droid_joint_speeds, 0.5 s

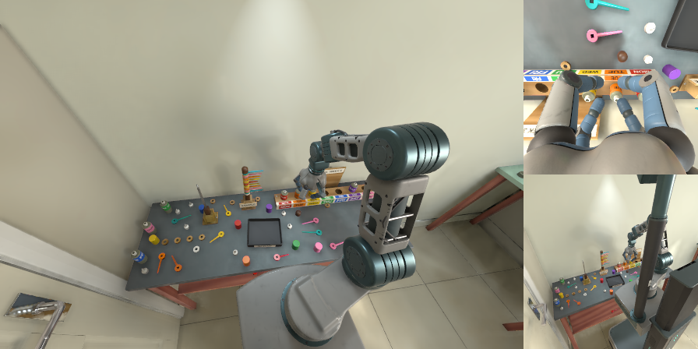R joints 74 -73 15 121 0 38 -40, 458 -167 130, 9 -1 -100, 77 63 7, 40, tips 0 -29 157, 29 0 158, 0 30 157, -29 0 158. Torso joints 577. Base. Camera 17 145 788, 66 -16 -73, -23 -97 0

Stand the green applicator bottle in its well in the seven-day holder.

[-0.21, -0.53, -0.12, 0.17, 0.06, -0.08, 0.71, 0.75, 0.000, 0.000, 0.000, 0.000, 0.000, 0.000, 0.000, 0.000, 0.000, 0.000, 0.000, 0.000, 0.002, 0.000, 0.000, 0.000]
